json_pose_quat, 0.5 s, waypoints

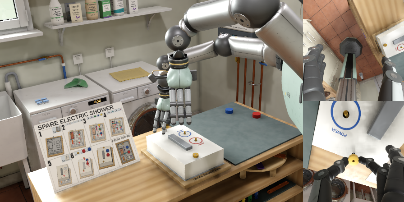R 550 -535 136, 2 3 -100, 43 90 4, 19, tips 0 -19 145, 23 77 145, 0 17 146, -23 78 145. L 483 -29 440, 0 0 -100, 0 -100 0, 126, tips 0 76 145, 23 -74 147, 0 -74 147, -23 -74 147. Base. Camera 494 999 903, 7 -92 -38, -100 -5 -6
{"right": {"position": [0.550, -0.535, 0.136], "rotation": [0.007, 0.219, 0.976, 0.019], "gripper": 0.019, "thumb": [0.000, -0.019, 0.145], "index": [0.023, 0.077, 0.145], "middle": [0.000, 0.017, 0.146], "ring": [-0.023, 0.078, 0.145]}, "left": {"position": [0.483, -0.029, 0.440], "rotation": [0.001, -1.000, 0.000, 0.001], "gripper": 0.126, "thumb": [0.000, 0.076, 0.145], "index": [0.023, -0.074, 0.147], "middle": [0.000, -0.074, 0.147], "ring": [-0.023, -0.074, 0.147]}, "base": [0.000, 0.000, 0.000]}

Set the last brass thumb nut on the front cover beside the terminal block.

{"right": {"position": [0.549, -0.533, 0.126], "rotation": [0.005, 0.219, 0.976, 0.015], "gripper": 0.004, "thumb": [0.000, -0.007, 0.140], "middle": [0.000, 0.000, 0.139]}, "left": {"rotation": [0.000, -1.000, 0.000, 0.001]}}
